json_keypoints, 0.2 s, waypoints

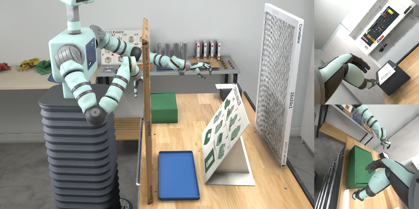R 341 -125 1121, 0 1 -100, 53 85 0, 68, tips 13 -1 104, 18 79 105, 3 79 105. L 682 255 1093, 64 6 -76, -76 -9 -64, 30, tips 13 -18 105, 18 -61 105, 3 -60 105. Base. Camera 590 -1926 1821, -9 92 -39, 100 9 -2
{"right": {"points": [341.3, -125.5, 1240.8, 317.8, -162.2, 1120.7, 364.2, -87.3, 1121.0], "thumb": [12.6, -1.5, 104.2], "index": [17.8, 79.4, 104.8], "middle": [3.0, 79.1, 105.1]}, "left": {"points": [605.0, 247.4, 1184.7, 663.1, 252.9, 1077.0, 701.0, 257.2, 1109.1], "thumb": [12.8, -18.1, 104.5], "index": [17.9, -60.7, 105.3], "middle": [3.3, -60.4, 105.2]}, "base": [0.0, 0.0, 0.000]}

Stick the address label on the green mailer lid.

{"right": {"points": [347.3, -118.9, 1239.3, 323.0, -156.4, 1119.4, 369.7, -81.1, 1119.1], "thumb": [13.3, -1.3, 104.1], "index": [17.9, 79.5, 104.8], "middle": [3.0, 79.3, 105.1]}, "left": {"points": [610.8, 253.9, 1180.0, 668.3, 259.1, 1071.9, 706.5, 263.6, 1104.0], "thumb": [12.9, -17.8, 104.6], "index": [17.9, -60.8, 105.4], "middle": [3.3, -60.5, 105.3]}, "base": [4.6, 5.0, -0.013]}
